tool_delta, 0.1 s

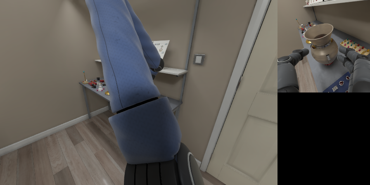R -17 291 917, -35 47 81, 93 27 25, 93, tips 0 -59 177, 15 56 178, -15 57 178. Base. Head -72 22. Camera 1285, 0 38 92, 100 0 0

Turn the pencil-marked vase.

R524487493484494524540t500476500i500520501m500519501 B500500500 E500500
